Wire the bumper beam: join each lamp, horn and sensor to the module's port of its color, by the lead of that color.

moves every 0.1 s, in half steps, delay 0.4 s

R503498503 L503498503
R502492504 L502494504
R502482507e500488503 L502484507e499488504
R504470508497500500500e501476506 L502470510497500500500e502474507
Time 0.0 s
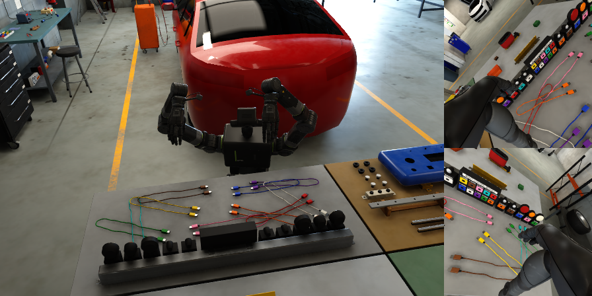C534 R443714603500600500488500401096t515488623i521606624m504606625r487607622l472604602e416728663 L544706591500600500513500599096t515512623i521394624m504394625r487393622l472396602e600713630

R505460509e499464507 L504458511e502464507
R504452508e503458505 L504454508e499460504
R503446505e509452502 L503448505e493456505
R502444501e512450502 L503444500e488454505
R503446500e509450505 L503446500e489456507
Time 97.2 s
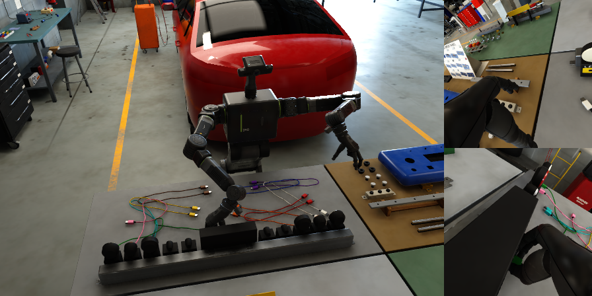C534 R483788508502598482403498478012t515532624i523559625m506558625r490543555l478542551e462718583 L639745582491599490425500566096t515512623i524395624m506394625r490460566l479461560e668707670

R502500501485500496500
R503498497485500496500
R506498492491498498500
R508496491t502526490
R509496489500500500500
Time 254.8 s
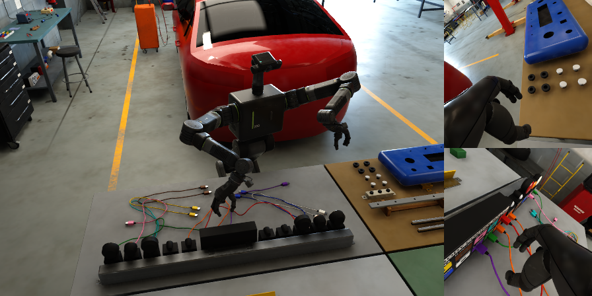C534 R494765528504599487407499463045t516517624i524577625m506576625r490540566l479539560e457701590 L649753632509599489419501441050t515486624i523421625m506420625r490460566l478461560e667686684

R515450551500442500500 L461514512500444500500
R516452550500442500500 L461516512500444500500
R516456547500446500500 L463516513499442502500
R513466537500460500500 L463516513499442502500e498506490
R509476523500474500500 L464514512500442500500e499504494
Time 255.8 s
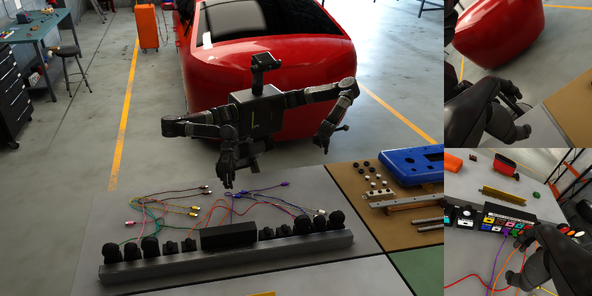C534 R502744550512599495472499404044t516517624i524577625m506576625r490540566l479539560e431703610 L629762638515599502510500400050t515486624i523421625m506420625r490460566l478461560e661688669

L484506507500476500500
L492502504499488502500
hold
hold
hold
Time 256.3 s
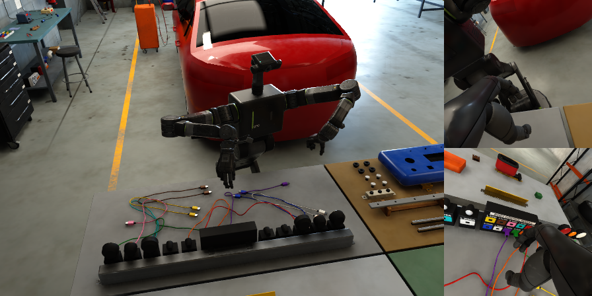C534 R502744551512599496472500404044t516517624i524577625m506576625r490540566l479539560e431703610 L621765640513599507549500413050t515486624i523421625m506420625r490460566l478461560e664692671

hold
L503500503
R503498503 L505500504
hold
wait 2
B500498499
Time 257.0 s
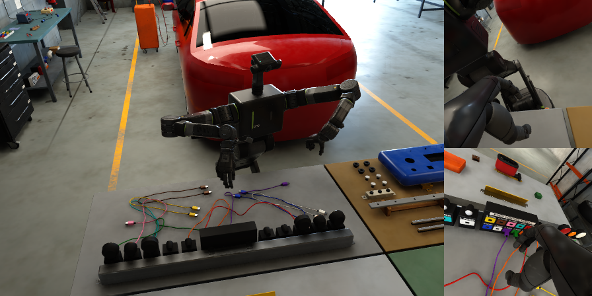C534 R502744550513599496472500404044t516517624i524577625m506576625r490540566l479539560e431703610 L620766640512599507552500415050t515486624i523421625m506420625r490460566l478461560e665693672

B501491491
B503478479
B504464466
B504454457
B504449452
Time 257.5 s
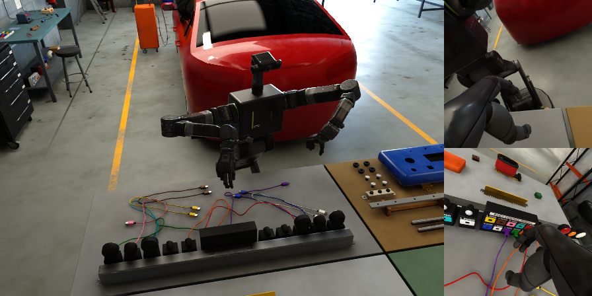C534 R501744551512599496472499404044t516517624i524577625m506576625r490540566l479539560e430703610 L620766640512599507552500415050t515486624i523421625m506420625r490460566l478461560e665693672

B505448451
B505451454
L508500506 B504460462
B502472473
B501486486
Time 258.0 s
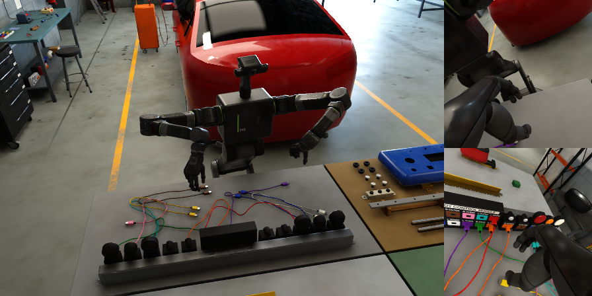C534 R461745547512599494458500409044t516517624i524577625m506576625r490540566l479539560e404704616 L591766618513599506539500408050t515486624i523421625m506420625r490460566l478461560e644692647

hold
hold
R504498501
hold
hold
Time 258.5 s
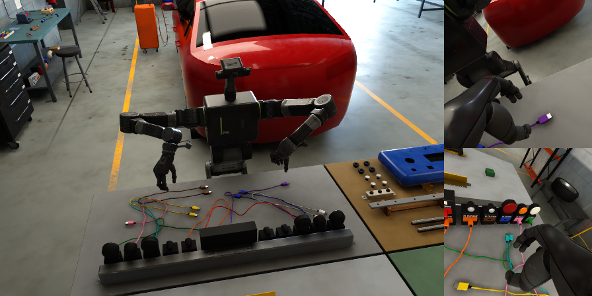C534 R432745549511599493449500414044t516517624i524577625m506576625r490540566l479539560e379703624 L569766606514599504529500404050t515486624i523421625m506420625r490460566l478461560e622693627

hold
hold
hold
L504502501t500499500
L506518502t500493500i500506500m500506500
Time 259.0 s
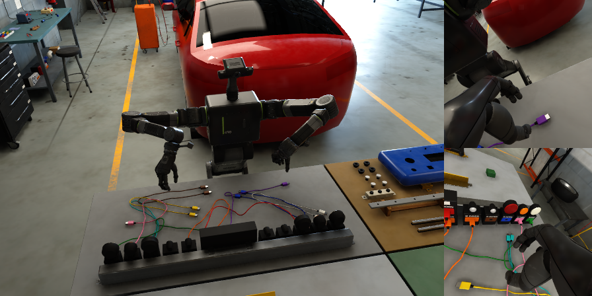C534 R433744549511599493449500414044t516517624i524577625m506576625r490540566l479539560e379703625 L571766606513599504529500404050t515486624i523421625m506420625r490460566l478461560e622693626

L506538502t500489500i500511500m500512500
L509564505t500491499i500504500m500504499r500500499l500500499
L513582506t499500500m500501500r500501500
L513586506t500498500i500503500m500503500r500501500e509558489
L512580505i500504500m500504500r500500501l501500500e509558492
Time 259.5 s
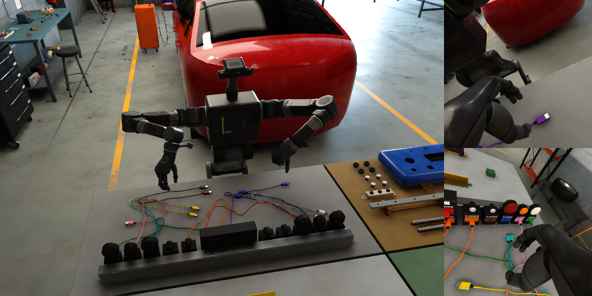C534 R433744549511599493449500414044t516517624i524577625m506576625r490540566l479539560e379703625 L571769606513599504529500404044t515482624i523424625m506423625r490460566l478461560e622693626

L507564504m500505500r500499500
L505546504t501491498i500504499m500504499r500499499
L502526501t502476493i499511497m499511496r500500497l500499498
L502518501t500498500i500501500m500501500r499500500l500500501
Lt500490497i499505499m500506498r500500499l500500499
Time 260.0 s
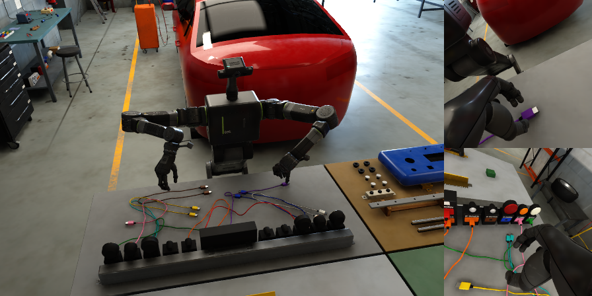C534 R433745549511599493449500414044t516517624i524577625m506576625r490540566l479539560e379703625 L574789607513599504529500404030t515476624i523431625m506431625r490460566l479461559e623705623

Lt498511503i501496502m500495502r500500502l500500501
R502498501 Lt499511502m500495502r500500501
L502500501t499513503i501495502m500494503l500500501
Lt500504501i500498500m500498501
Lt500499500i500500499
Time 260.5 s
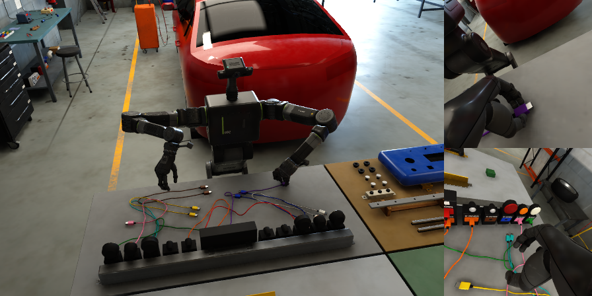C534 R433744549511599493449500414044t516517624i524577625m506576625r490540566l479539560e379703625 L574795607513599504529500404015t516466622i523436624m506436624r490460565l479461559e623710621

Lt500490499i500508499m500505500
L502498501t500492499i500505500
Li500504500m500505500
Lt500496500i500505500m500505500
Lm500505500
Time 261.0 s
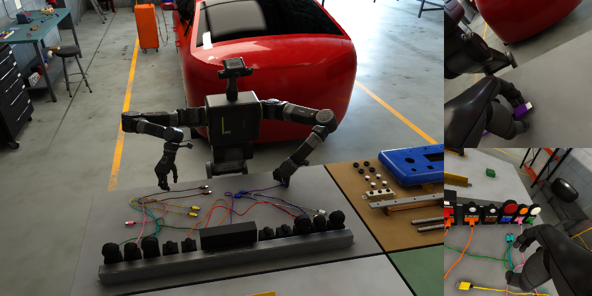C534 R433744549511599493449500414044t516517624i524577625m506576625r490540566l479539560e379703625 L574795607513599504529500404029t515476625i524432625m506432625r490460566l478461560e622710622

Lt500502500i500503500m500506500
Lt501496499i499501499m500501499
L500502500t501491497i499502499m500502498r500500498l501500498
L500506500t501486496i499503499m500502498r500500497
L502508501i499504499m500504498l501500497
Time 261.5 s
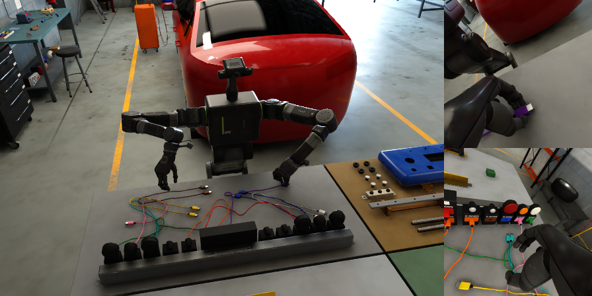C534 R433744549511599493449500414044t516517624i524577625m506576625r490540566l479539560e379703625 L574795607513599504529500404015t515470625i524439626m506439626r490460566l478461560e623710622

L502508501i499505498m500505498r500500497
L502504501r500500497l501500497
L502502501
Lm499504499r500500497l500500498
Ll500500498
